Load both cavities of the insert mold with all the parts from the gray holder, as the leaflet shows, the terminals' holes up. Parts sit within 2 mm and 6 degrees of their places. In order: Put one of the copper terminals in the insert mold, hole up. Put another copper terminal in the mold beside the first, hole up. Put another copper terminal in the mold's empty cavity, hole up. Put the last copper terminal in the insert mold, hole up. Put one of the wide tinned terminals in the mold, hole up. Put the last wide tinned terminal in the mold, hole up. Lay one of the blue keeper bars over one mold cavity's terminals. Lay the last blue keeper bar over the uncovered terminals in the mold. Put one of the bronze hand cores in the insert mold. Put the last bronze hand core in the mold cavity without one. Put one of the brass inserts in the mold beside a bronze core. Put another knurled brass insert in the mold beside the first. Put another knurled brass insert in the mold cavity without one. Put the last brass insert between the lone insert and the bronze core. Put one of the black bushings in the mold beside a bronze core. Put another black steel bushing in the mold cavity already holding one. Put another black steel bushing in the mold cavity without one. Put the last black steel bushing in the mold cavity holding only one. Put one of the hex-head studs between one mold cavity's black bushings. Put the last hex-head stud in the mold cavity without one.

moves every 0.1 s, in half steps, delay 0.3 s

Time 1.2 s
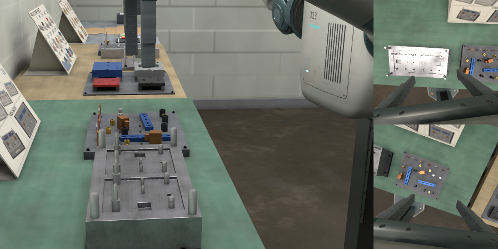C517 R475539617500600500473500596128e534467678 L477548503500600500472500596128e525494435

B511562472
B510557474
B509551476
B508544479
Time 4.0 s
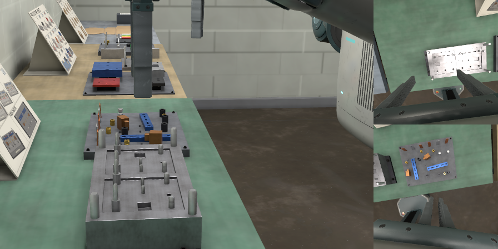C517 R511551603499600499525501597016e580490654 L484546445500600500489500599128e523497372

R546530541502516498500 L525496436
R552538551502520498500 L530496425
R559548565502524498500 L535494408
R555562580500530498500 L543494393e573520433
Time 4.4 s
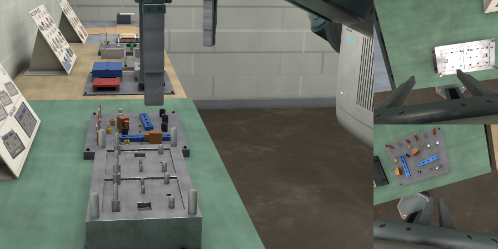C517 R518557610499600499535501594016e587504659 L487546434500600500489500599128e530499363

R543572592500532500500 L545494383e590508428
R508576590500534500500 L547494377e600504431
R463572580502534500500 L547494375e602512433
R419562557502534500500 L547494373e598524438
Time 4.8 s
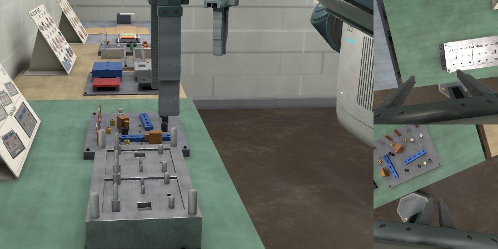C517 R526566622500600499549501587016e604499656 L494545418500600500489500599128e542501352

R388548534502534500500 L545494373e595530444
R370536513502534500500 L547494373e594534450
R365524500502536500500 L549494374e590538455
R363518489502536500500 L551494374e587534462
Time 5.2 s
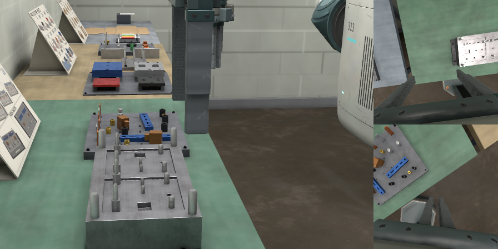C517 R517577633500600499564501576016e598503658 L501544398500600500489500599128e558504341

R363514481502536502500 L549494374
R362514477502536502500 L546494381
R363514473502536502500e326662454 L541494394e564522480
R362514468500536500500e335614442 L533496417e555510486
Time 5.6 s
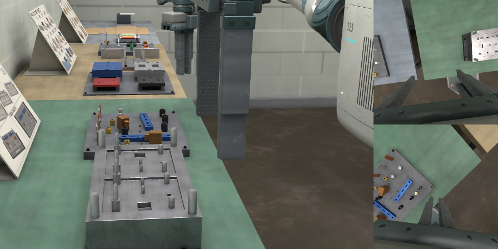C517 R495581632501600500578500562016e574525661 L509543378500600501489499599128e574510335

R362514466502534500500e350562437 L524496440e541500493
R362514464502534500500e366520439 L517498463
R365518463502534502500e377498439
R373524465502534502500e391488440 L506498493
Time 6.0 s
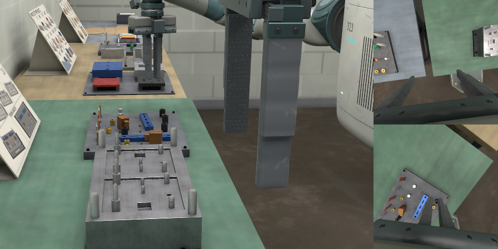C517 R472584628501600499589500545016e548546654 L514543363500600501489499599128e584513332

R384532467502536502500e406486444
R406538472502536502500e425486452
R429542478502536502500e445500461
R454540485502528502500
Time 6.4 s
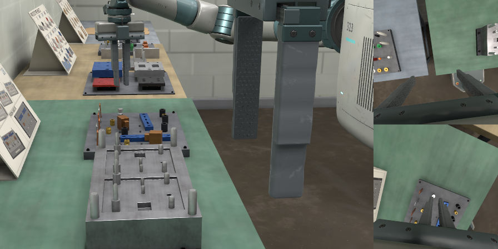C517 R452588623501600499596499528016e530545644 L515543360500600500489500599128e585513331

R476532490
R489520495
R497510497
hold
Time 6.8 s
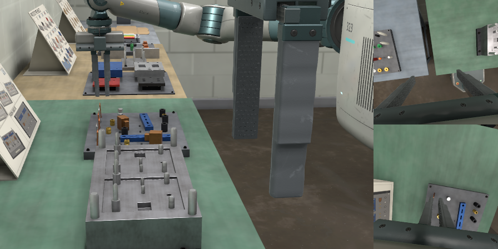C517 R442595620501600500599499511016e523545639 L515543360500600500489500599128e585513331

R502500498500500502500
hold
hold
hold
